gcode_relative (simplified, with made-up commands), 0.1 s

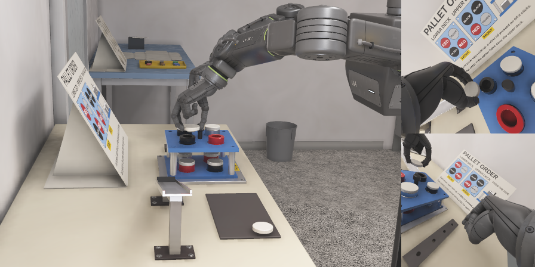R 521 -227 151, 15 23 -96, 93 29 22, 0, tips 17 37 67, 15 40 105, 5 37 62, -8 34 55, -19 33 51. L 572 50 138, -1 0 -100, -100 -1 1, 33, tips 13 -15 105, 20 -60 105, 6 -61 105, -8 -34 48, -18 -34 43. Camera 706 1355 476, -12 -96 -26, -99 11 3

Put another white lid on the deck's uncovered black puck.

T2 G91 G1 X1.0 Y-5.2 Z-2.0 A0.0 B0.0 C0.0 S18.5
